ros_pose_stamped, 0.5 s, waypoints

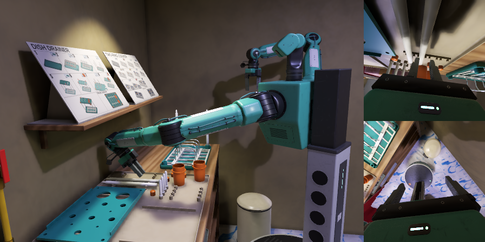R 399 -178 425, 0 0 -100, 0 -100 0, 110. L 517 601 58, -49 -38 -78, 60 -80 1, 28. Base. Camera -530 1232 546, 74 -64 -19, -66 -75 -4
right_pose: {position: {x: 0.3994, y: -0.1780, z: 0.4247}, orientation: {x: 1.000, y: 0.001, z: 0.001, w: 0.001}}
right_gripper: {position: 0.1100}
left_pose: {position: {x: 0.5175, y: 0.6008, z: 0.0576}, orientation: {x: 0.896, y: 0.299, z: -0.310, w: 0.108}}
left_gripper: {position: 0.0277}
base: {forward: 0.0000, left: 0.0000, turn_left: 0.000}

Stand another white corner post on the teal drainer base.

right_pose: {position: {x: 0.3990, y: -0.1784, z: 0.4248}, orientation: {x: 1.000, y: 0.001, z: 0.001, w: 0.001}}
left_pose: {position: {x: 0.5176, y: 0.6141, z: 0.0540}, orientation: {x: 0.889, y: 0.304, z: -0.323, w: 0.110}}
base: {forward: 0.0001, left: 0.0000, turn_left: 0.000}
